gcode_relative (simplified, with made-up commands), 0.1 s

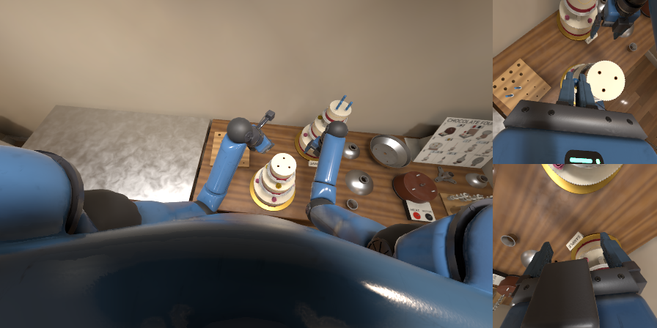R 515 -299 235, 0 0 -100, 65 76 0, 94. L 458 -47 411, 36 -46 -81, -78 -62 0, 11. Base. Camera 91 7 979, 42 5 -90, 11 -99 0

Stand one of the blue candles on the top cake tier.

T2 G91 G1 X-16.6 Y-13.8 Z7.3 A-0.4 B-0.4 C-3.0 S7.0
